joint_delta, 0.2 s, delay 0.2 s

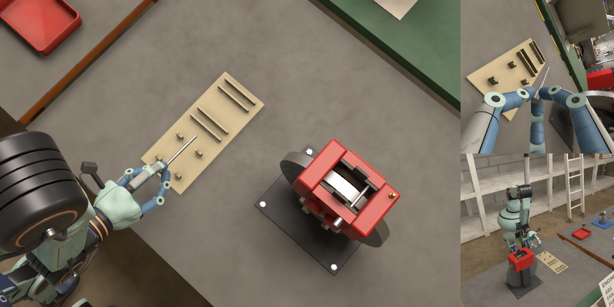R joints 18 61 137 -14 -88 56, 473 -97 862, 92 -5 -39, 14 -88 46, 7, tips 0 -12 146, 9 6 146, -10 6 146. Torso joints 322. Base. Camera 402 -332 1837, 18 15 -97, 64 -77 0

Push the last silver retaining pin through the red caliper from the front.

R686419500313541488493t500515492i482489488m518489488 B500500500
